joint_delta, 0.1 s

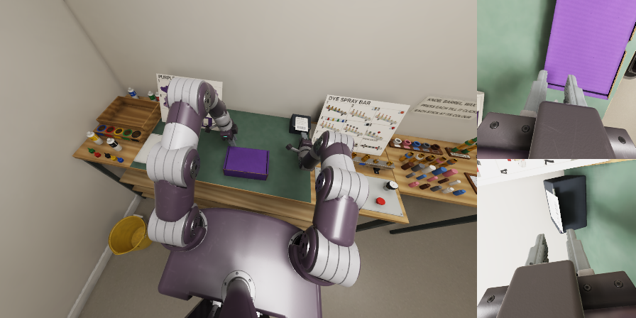R joints 7 68 22 78 -7 -64 91, 674 -232 957, 97 0 -25, -25 -1 -97, 30. L joints 1 40 16 88 26 35 -108, 524 143 1012, 7 -26 -96, -100 -8 -5, 28. Torso joints 822. Base. Camera 15 20 1683, 52 10 -85, 19 -98 0

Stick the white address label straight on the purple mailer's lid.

R501498501502500498500500 L499497501503501499499500
